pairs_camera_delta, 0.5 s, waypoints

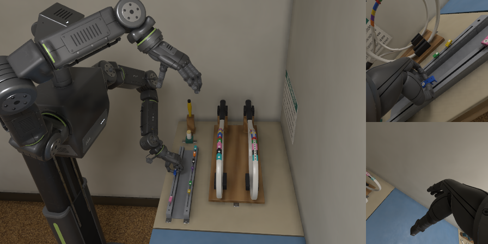R -11 -91 808, 8 83 56, 97 6 -22, 81, tips 13 -10 103, 18 89 104, 3 90 105, -11 90 102, -24 88 86. L -33 237 1524, 13 83 55, -98 4 19, 3, tips 15 -27 90, 16 -48 91, 5 -38 52, -9 -35 48, -18 -34 43. Base. Camera 1097, -8 -83 -56

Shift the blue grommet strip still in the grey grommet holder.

R: position x=+0 y=+0 z=+0 | L: position x=+0 y=+4 z=+2 rotation rx=-0.6 ry=-1.7 rz=+0.4 grip=-3 thumb thumb_x=+0 thumb_y=-6 thumb_z=-3 index index_x=+1 index_y=+5 index_z=-2 middle middle_x=+0 middle_y=+0 middle_z=+1 ring ring_x=+0 ring_y=-2 ring_z=-1 little little_x=+0 little_y=+0 little_z=+0 | base forward=+0 left=+0 turn_left=+0.0
